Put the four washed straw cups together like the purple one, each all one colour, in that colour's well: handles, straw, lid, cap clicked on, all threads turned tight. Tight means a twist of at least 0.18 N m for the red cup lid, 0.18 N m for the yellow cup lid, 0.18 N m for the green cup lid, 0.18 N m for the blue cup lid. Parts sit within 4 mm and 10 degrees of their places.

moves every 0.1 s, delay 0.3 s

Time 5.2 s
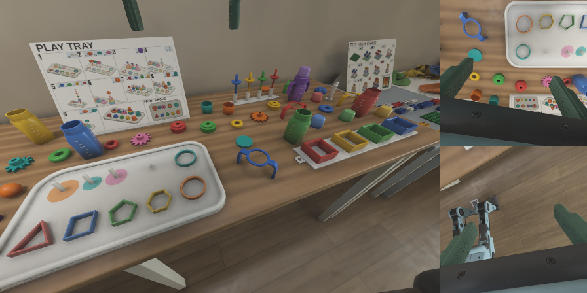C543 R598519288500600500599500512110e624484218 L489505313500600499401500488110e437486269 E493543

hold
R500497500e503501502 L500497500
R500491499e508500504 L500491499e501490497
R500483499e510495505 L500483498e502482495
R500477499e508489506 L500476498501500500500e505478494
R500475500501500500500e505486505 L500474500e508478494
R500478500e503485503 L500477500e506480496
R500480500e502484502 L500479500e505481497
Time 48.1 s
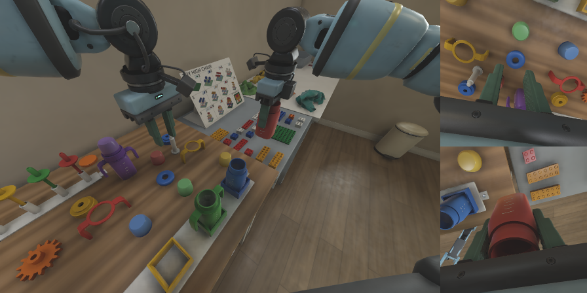C543 R536563346500600500564500577054e594518298 L460560321500600501449501414038e400502271 E493543

L437504492500481500500
L437505492500480500500e464520471
L437505492500480500500
L437505492499481500500
L437505492499482501500
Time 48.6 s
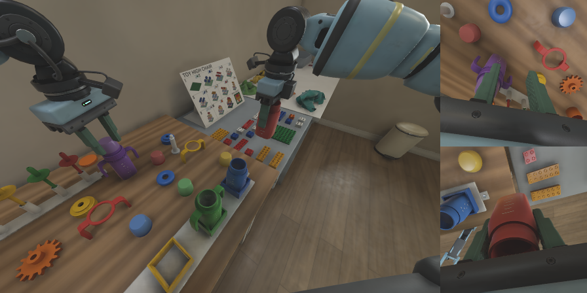C543 R536562346500600501564500577054e594517298 L425562316501600501481501402038e377511256 E493543

L438506492500483501500
L442508493500485500500e484513474
L447510493500487500500e488511479
L461511495500491501500
L474511497500494501500
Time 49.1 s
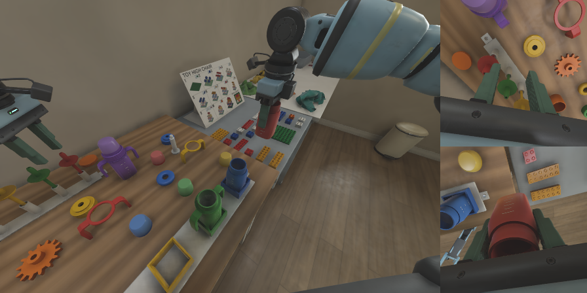C543 R536562346500600500564500577054e595518298 L391566311501600500515500401038e364521240 E493543

L488507499
L496502500
hold
hold
hold
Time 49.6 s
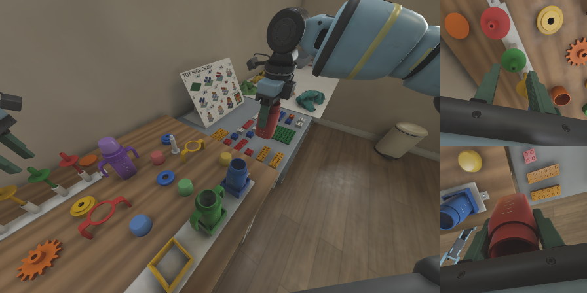C543 R536563346500600500564500577054e594518298 L378570310500600500525500403038e362525235 E493543

hold
L500507499
L499515499
L499517499
L500514500
L500513500
L500512500
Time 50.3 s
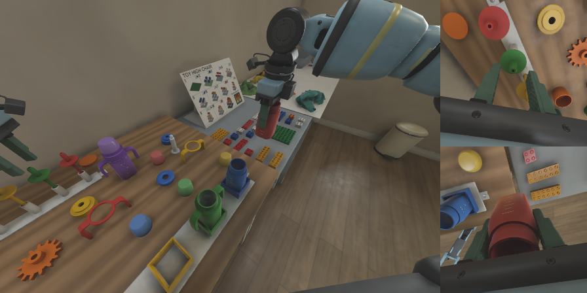C543 R536563346500600500564500577054e594518298 L378574310500600500524500403038e361527235 E493543

L500509500
L500504500
hold
hold
L500500500500500500471
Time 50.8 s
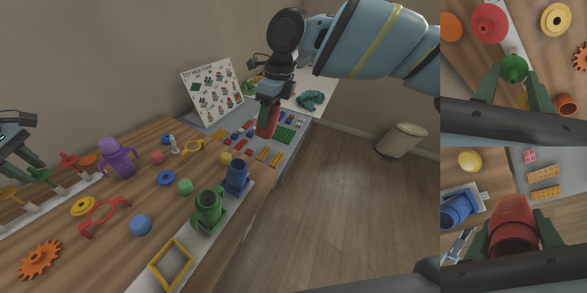C543 R536563346500600500564500577054e595518298 L378580309500600500524500403038e361528235 E493543

hold
hold
hold
hold
hold
hold
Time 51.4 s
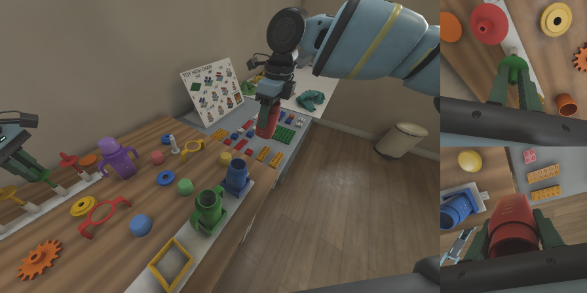C543 R536563346500600500564500577054e594518298 L378581309500600500524500403011e360529235 E493543

hold
L500484500
L501466500e504485502
L505450499500502500500
L511443497500504501500
L527448495500507501500
L543459493500509500500
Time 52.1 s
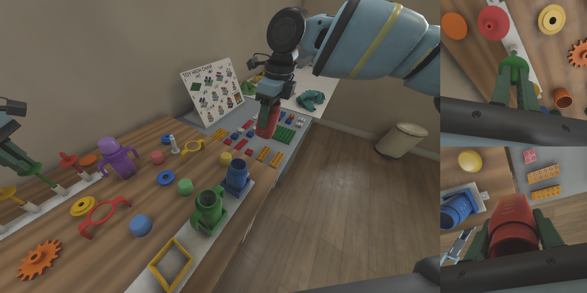C543 R536562345500600500564500577054e595517298 L379567309500600500523500403011e362523235 E493543

L555471491499511500500
L561481489499512500500
L563489489500513500500
L563493489500514500500
L564496489499515499500
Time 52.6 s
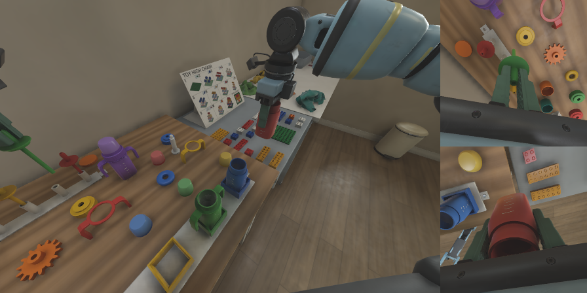C543 R536562346500600500564500577054e594517298 L403547305499600500506500400011e367513241 E493543

L565499490499515499500
L564501490500514500500e527482525
L564501489500514499500e531481525
L564501489500514499500e534484526
L564502490500514499500e537494533
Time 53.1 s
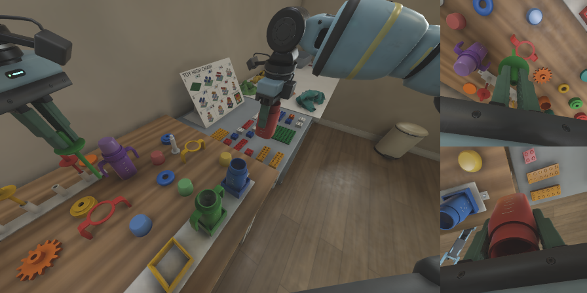C543 R536562346500600500564500577054e594517297 L438544300499600500478500402011e379505253 E493543

L564503490500513499500
L563503490500512499500
L560505490500510500500
L553507491500508500500
L540510493499506499500e533497513
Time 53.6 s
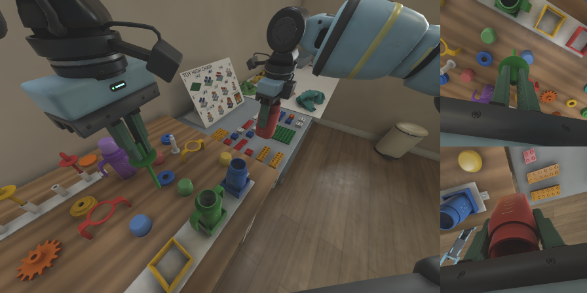C543 R536562346500600500564500577054e594517297 L473545294499600500454500411011e401499270 E493543

L527510496500504499500
L513506498500502499500
hold
L499500500
hold
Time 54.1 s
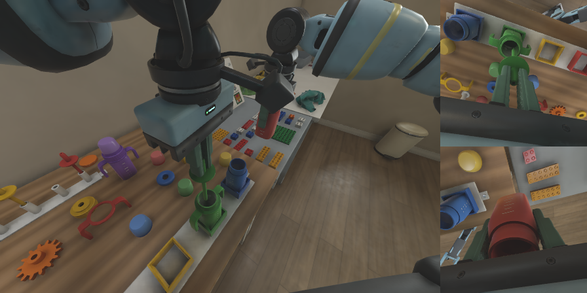C543 R536563346500600500564500577054e594518298 L492550291499600500446500416011e417498276 E493543

L500502501
L499510504
L498520507
L498530506
L499537503
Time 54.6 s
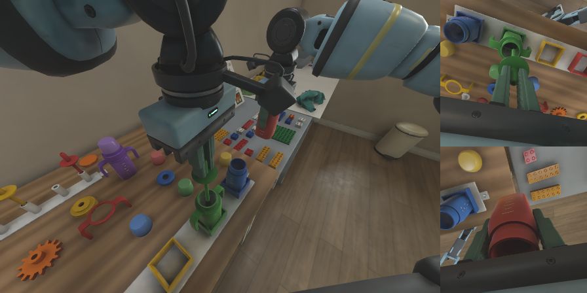C543 R536563346500600500564500577054e594518298 L492552291500600500446500416011e417499277 E493543

L500538501e499513507
L500537500
L500528499
L500518500
L500510500
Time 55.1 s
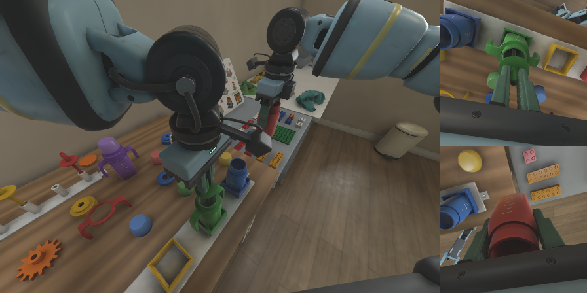C543 R536563346500600500564500577054e594518298 L492571293500600500446500416011e416507281 E493543

L500506500
hold
hold
L500500500
hold
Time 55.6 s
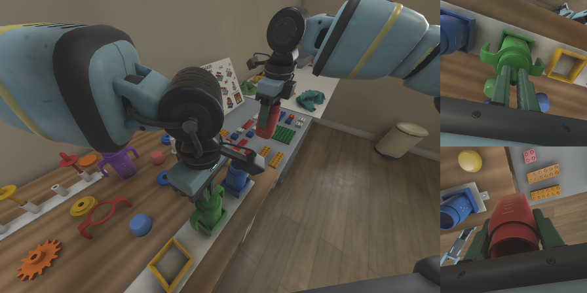C543 R536562346500600500564500577054e594517298 L492576293500600500446500416011e417510283 E493543

L500500500501500500519
hold
L500500500500500500500
hold
R501500498 L500497500
R509500488499503500500 L500483500
R519499477500507500500e524497488 L496470500
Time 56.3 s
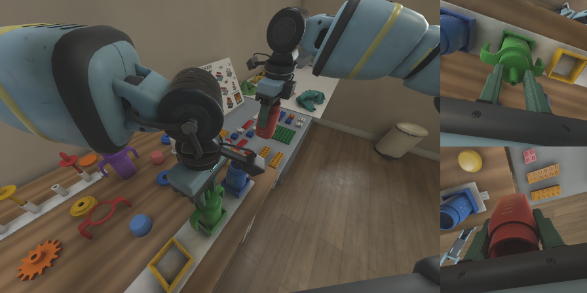C543 R536562346500600500564500577054e594518298 L492576293500600500446500416030e416510283 E493543

R528498466500512500500e536495479 L475472500
R533498458500516501500 L451481501
R534498454499518501500 L437489502e444504473
R534498454499519500500 L435493503e445507469
R536498454499519500500 L434495503e447512466
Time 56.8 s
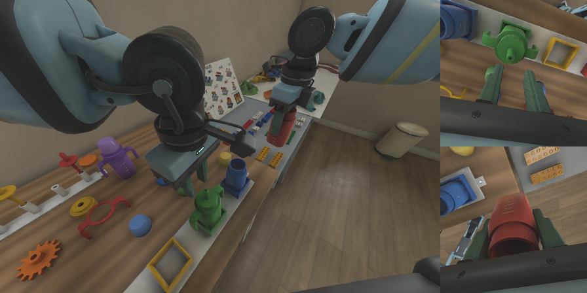C543 R547562331500600501576500565054e609517289 L481565293500600500446500416030e405507277 E493543

R535499456499516500500 L437496502e453515465
R527500466499512500500 L450497501e466514472
R518499477499507499500 L466498501e479508480
R510499489 L483499502
R503500497500501500500
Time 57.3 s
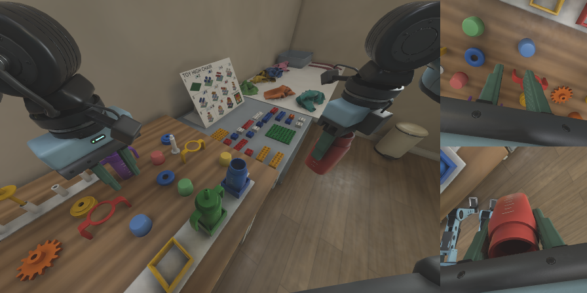C543 R564562308499600500592501539054e630521271 L448562294501600500446501416030e379513260 E493543

hold
hold
hold
B499502502
B496506505
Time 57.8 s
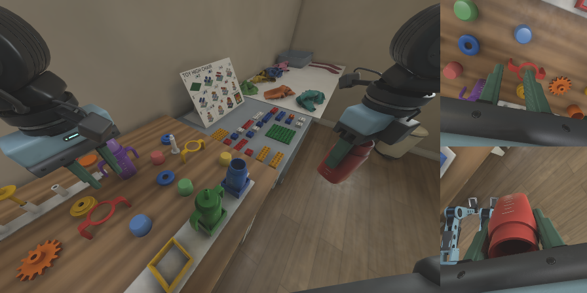C543 R567561305500600500593500536054e632522268 L444562294500600500445500416030e377514257 E493543

B493510509
L498500498501500500500 B490513513
R499499499 B487517517
L500500500 B485521521
B482524524
B480526526
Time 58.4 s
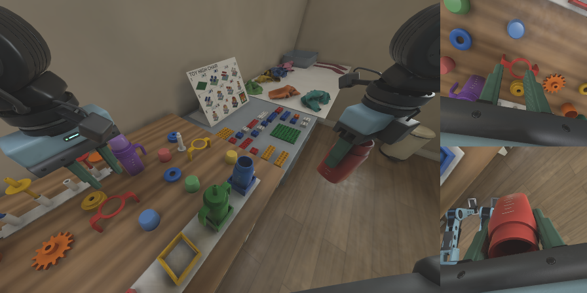C543 R567561305500600500593500536054e630522268 L443562294500600500445500416030e375514255 E493543

B478529528
B476531531
B475533533
B474535535
B472536536
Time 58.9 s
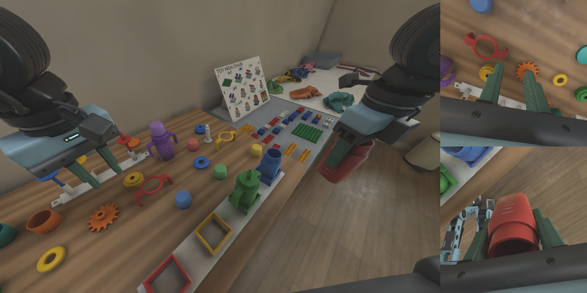C543 R567562305500600500593500536054e629522268 L443562294500600501445500416030e374514253 E493543

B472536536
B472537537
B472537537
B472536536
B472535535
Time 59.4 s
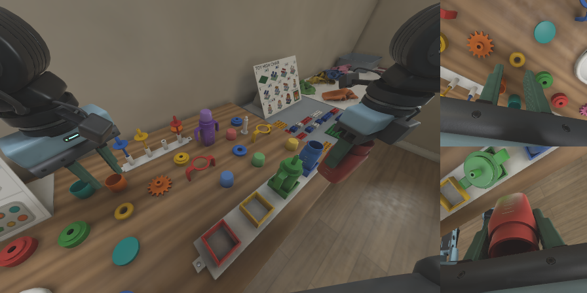C543 R567561305500600500593500536054e629522268 L444562294500600501445501416030e374514253 E493543

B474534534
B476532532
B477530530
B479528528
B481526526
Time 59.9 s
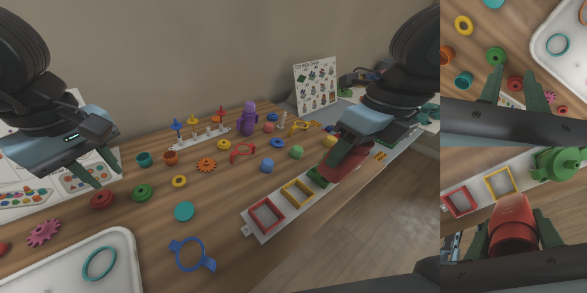C543 R567561305500600500593500536054e629522269 L444562294500600501445501416030e374514254 E493543

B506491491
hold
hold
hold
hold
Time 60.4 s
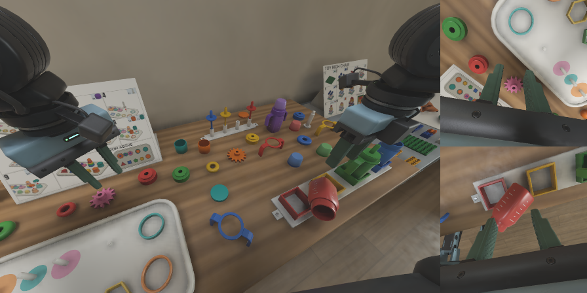C542 R568559305502600501593498536049e637522271 L444562295502600502445503416030e382514262 E494543

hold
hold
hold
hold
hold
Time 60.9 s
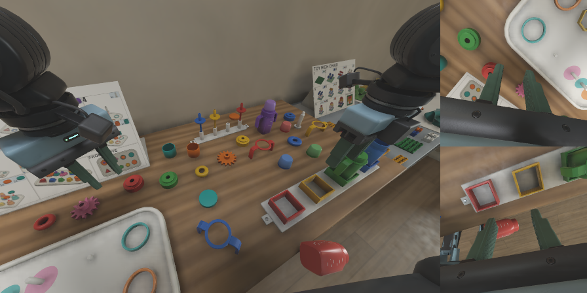C542 R567561305500600500593500536049e633522269 L444562295500600501445501416030e378514258 E493543

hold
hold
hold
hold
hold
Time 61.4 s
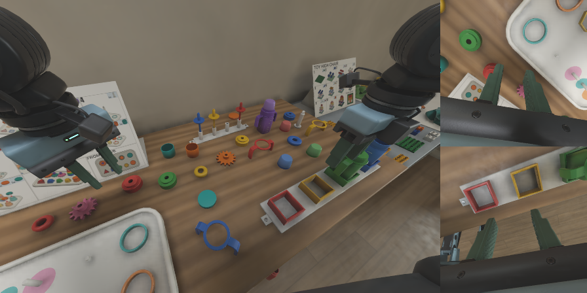C543 R567561305500600500593500536049e632522268 L444562294500600501445501416030e377514257 E493543

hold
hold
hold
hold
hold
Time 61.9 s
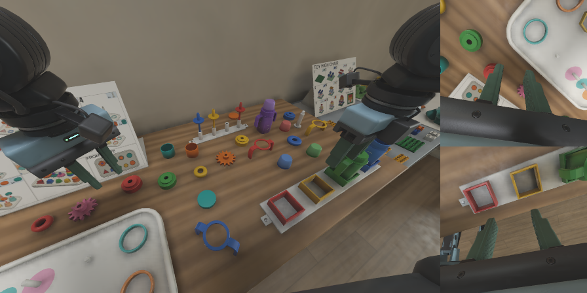C543 R567561305500600500593500536049e632522268 L444562294500600501445500416030e377514257 E493543

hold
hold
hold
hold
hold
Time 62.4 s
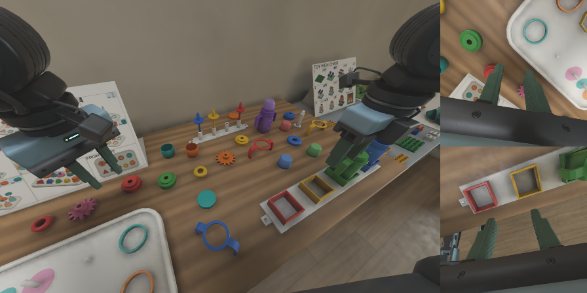C543 R567561305500600500593500536049e632522268 L444562294500600501445500416030e377514257 E493543

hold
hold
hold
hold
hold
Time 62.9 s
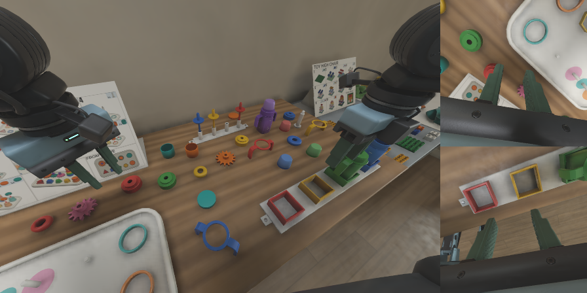C543 R567561305500600500593500536049e632522268 L444562294500600501445500416030e377514257 E493543

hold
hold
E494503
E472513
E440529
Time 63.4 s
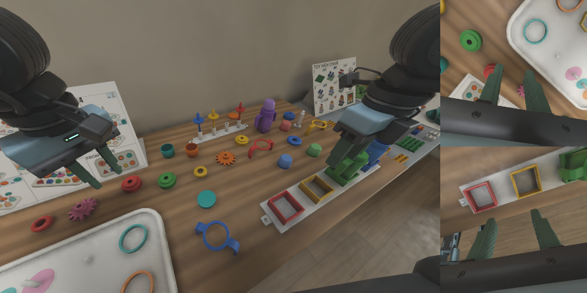C543 R567561305500600500593500536049e632522268 L444562294500600501445500416030e377514257 E493543

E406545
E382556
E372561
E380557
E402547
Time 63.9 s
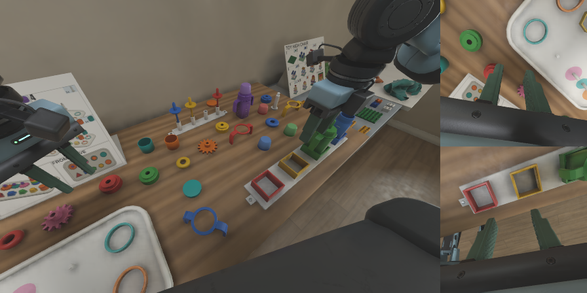C550 R544559322500600500580500560049e617519304 L428560278500600501470500405030e374511224 E478550

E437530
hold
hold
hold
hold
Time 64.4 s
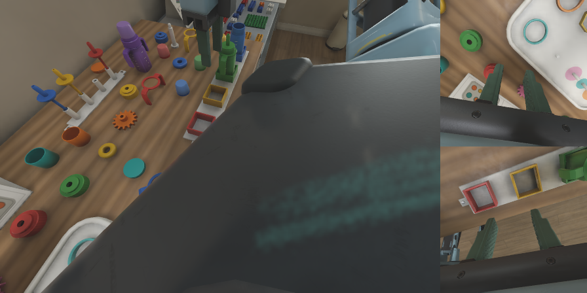C565 R491555336500600500537500593049e563515358 L415556239499600500524500403030e397507164 E446565

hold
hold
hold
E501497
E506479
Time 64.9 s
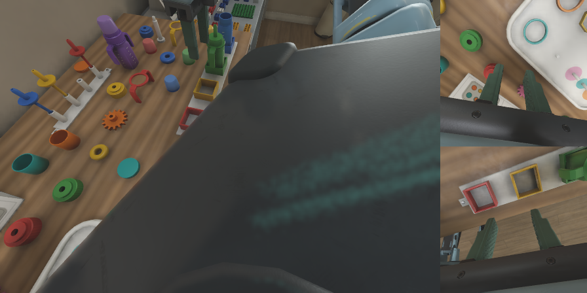C566 R489555336500600500535500594049e560515360 L415555237499600500526500403030e398507162 E445566

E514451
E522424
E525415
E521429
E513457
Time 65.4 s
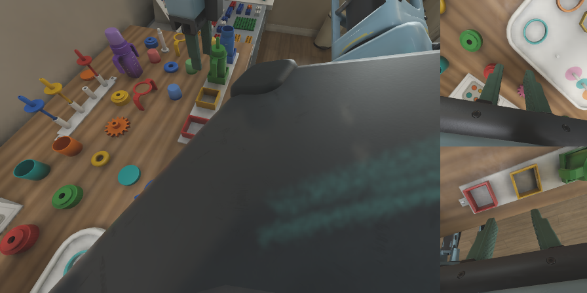C559 R493556334500600500538500592049e564517356 L415557238499600500523500403030e396509164 E447559

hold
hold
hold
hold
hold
